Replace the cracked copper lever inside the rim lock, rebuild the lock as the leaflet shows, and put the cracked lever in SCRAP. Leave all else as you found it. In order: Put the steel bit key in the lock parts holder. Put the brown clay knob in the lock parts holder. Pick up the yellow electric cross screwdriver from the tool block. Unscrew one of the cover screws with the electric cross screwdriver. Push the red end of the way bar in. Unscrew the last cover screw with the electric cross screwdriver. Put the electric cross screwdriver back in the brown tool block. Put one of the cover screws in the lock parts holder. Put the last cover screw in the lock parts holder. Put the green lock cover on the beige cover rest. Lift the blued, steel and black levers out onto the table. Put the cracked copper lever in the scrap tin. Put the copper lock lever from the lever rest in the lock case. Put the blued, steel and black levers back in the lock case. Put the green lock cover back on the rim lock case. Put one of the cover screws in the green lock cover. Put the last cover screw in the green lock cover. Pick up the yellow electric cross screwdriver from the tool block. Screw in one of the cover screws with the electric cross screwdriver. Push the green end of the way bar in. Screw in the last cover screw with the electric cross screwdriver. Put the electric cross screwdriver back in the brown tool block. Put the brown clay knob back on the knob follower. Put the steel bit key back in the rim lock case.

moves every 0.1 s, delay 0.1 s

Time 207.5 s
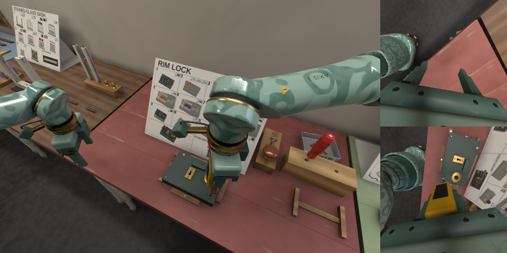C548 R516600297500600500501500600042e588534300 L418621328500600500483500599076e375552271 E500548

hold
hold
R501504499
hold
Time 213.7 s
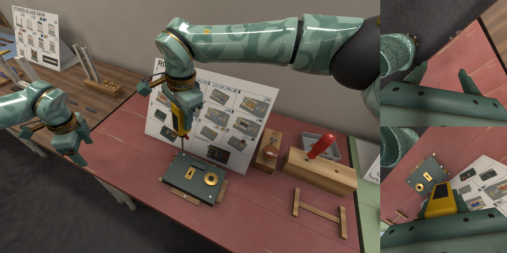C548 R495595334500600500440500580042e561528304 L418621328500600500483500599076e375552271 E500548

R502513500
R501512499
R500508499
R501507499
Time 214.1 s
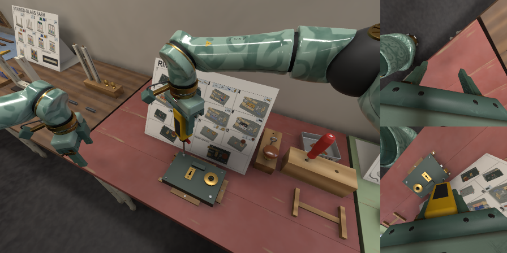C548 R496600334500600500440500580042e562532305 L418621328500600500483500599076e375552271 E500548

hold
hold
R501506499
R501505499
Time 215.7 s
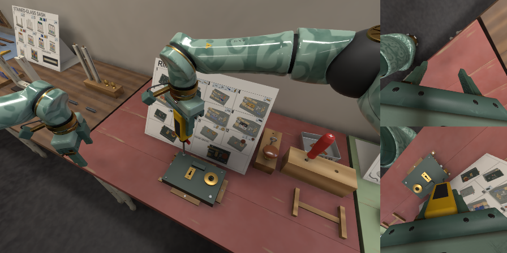C548 R496601334500600500440499580042e562532305 L418621328500600500483500599076e375552271 E500548

hold
R501505500
hold
hold
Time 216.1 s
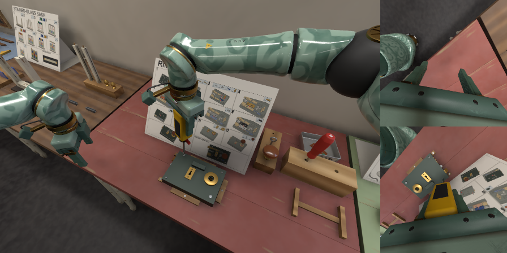C548 R496601334499600500439499580042e561532305 L418621328500600500483500599076e375552271 E500548

hold
R501505499
hold
hold
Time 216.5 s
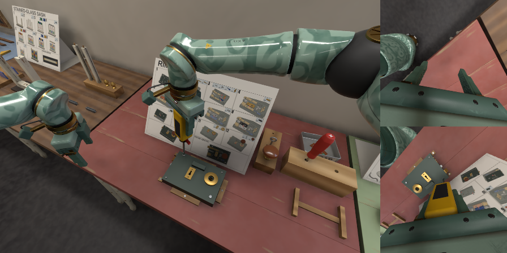C548 R496601334500600500439499580042e561532305 L418621328500600500483500599076e375552271 E500548

hold
hold
hold
R501505499
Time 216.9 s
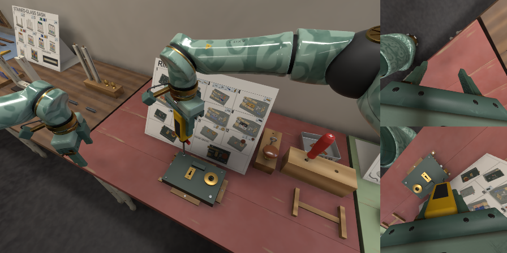C548 R496601334499600500439499580042e561532305 L418621328500600500483500599076e375552271 E500548

hold
hold
hold
R501505500
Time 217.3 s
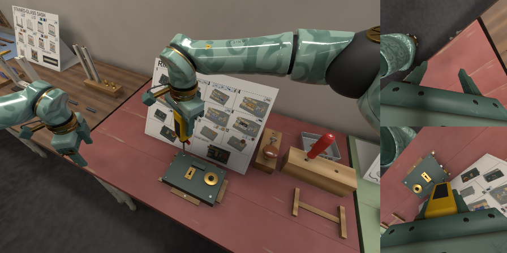C548 R496601334500600501439499579042e561532305 L418621328500600500483500599076e375552271 E500548

hold
hold
hold
R501503500499500500500
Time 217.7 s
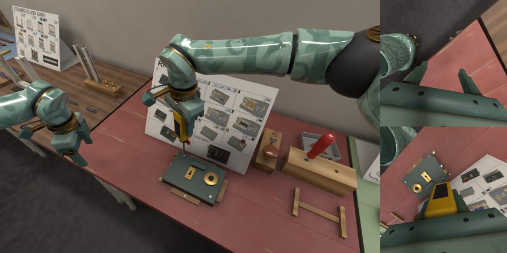C548 R495601334500600501438499578042e561532305 L418621328500600500483500599076e375552271 E500548

R501501500499498500500
R501500499499498500500
R501498499
R500495499500499499500
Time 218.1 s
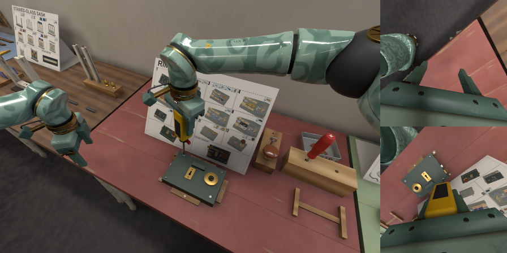C548 R496601334499600500436500577042e562532305 L418621328500600500483500599076e375552271 E500548

R500492499
hold
R500496499
hold
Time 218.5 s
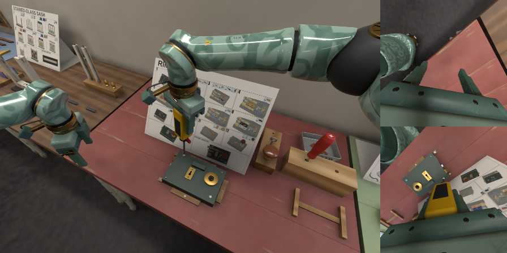C548 R496599334500600500436500576042e561531305 L418621328500600500483500599076e375551271 E500548

hold
R501494499
R502488498500501500500
R510482495500503500500
R520479490500506500500
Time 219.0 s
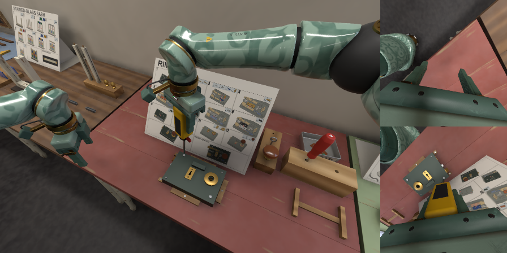C548 R496597334500600500436500577042e562529304 L418621328500600500483500599076e375551270 E500548

R534481485500509500500
R545486481500512500500
R550489478499514500500
R552490477499515500500
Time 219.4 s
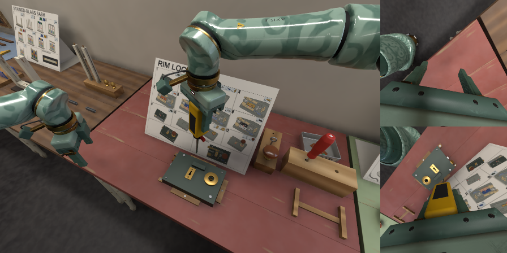C548 R512589327500600501448499586042e582523300 L418621328500600500483500599076e375552271 E500548

R553491476499515500500
R553493476499515500500
R552494477499515499500
R552494477499516499500
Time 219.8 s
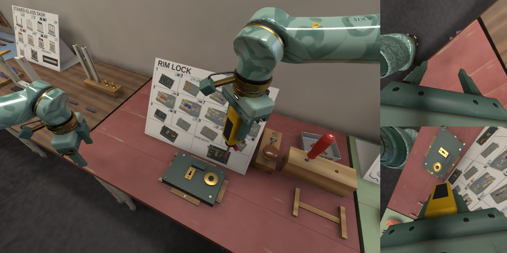C548 R534586318499600501468499595042e604522289 L418621328500600500483500599076e375552271 E500548

R553495477499516499500
R553496477499515500500
R553497476499515500500
R553498477500515500500
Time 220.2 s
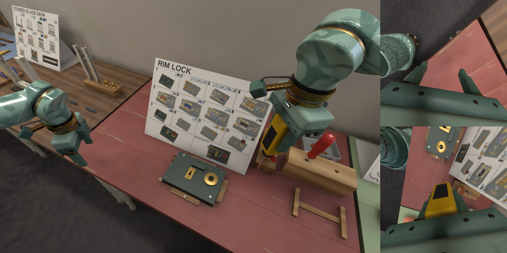C548 R553585309499600500488500599042e618524277 L418621328500600500483500599076e375552271 E500548

R553499478500515499500
R553499482499515499500
R552500491499515500500
R553501502499515500500
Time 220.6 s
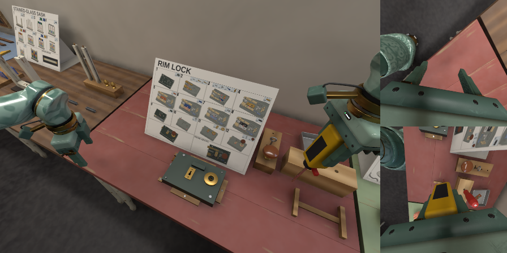C548 R578584300499600500512500599042e635531250 L418621328500600500483500599076e375552271 E500548

R553502512500515499500
R553502518500515499500
R551503520500515499500
R547503520500514499500
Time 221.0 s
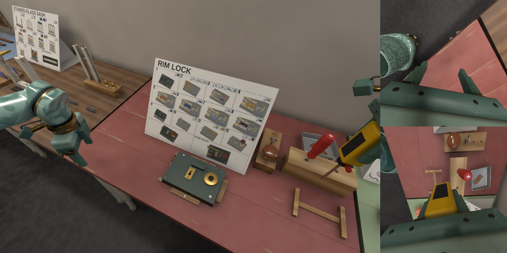C548 R600585306499600500534500594042e637535242 L418621328500600500483500599076e375552271 E500548

R536502515500511499500
R524501510500507500500
R512500505
hold
